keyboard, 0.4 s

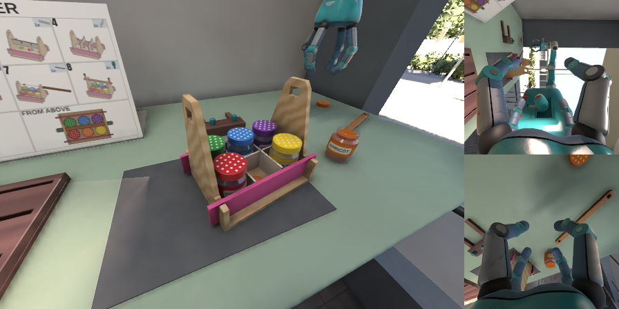R 216 64 427, 0 100 -1, 55 -1 -83, 55, tips 0 -34 123, 34 0 123, 0 34 123, -34 0 124. L -391 -29 81, 83 1 56, -39 -70 60, 91, tips 0 52 123, 52 0 123, 0 -52 123, -53 0 123. Base. Head -24 38. Camera 185, 0 62 79, 100 0 0

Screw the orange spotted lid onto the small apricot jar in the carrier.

R> d68 f47 w69 e15
